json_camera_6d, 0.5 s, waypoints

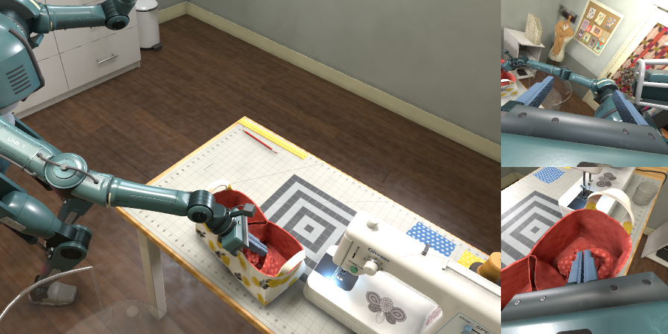R 28 212 984, 69 58 44, 5 57 -82, 2. L -358 -491 1011, -18 77 -62, -92 -35 -16, 110. Camera 1708, 10 -71 -70
{"right": {"position": [0.028, 0.212, 0.984], "rotation": [0.725, -0.586, -0.363, 0.050, 0.570, -0.820], "gripper": 0.002}, "left": {"position": [-0.358, -0.491, 1.011], "rotation": [0.342, -0.538, -0.771, -0.922, -0.351, -0.164], "gripper": 0.110}}

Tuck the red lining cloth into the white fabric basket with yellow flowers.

{"right": {"position": [0.027, 0.214, 0.988], "rotation": [0.725, -0.585, -0.364, 0.050, 0.571, -0.819], "gripper": 0.040}, "left": {"position": [-0.358, -0.491, 1.010], "rotation": [0.342, -0.538, -0.771, -0.922, -0.351, -0.164], "gripper": 0.110}}
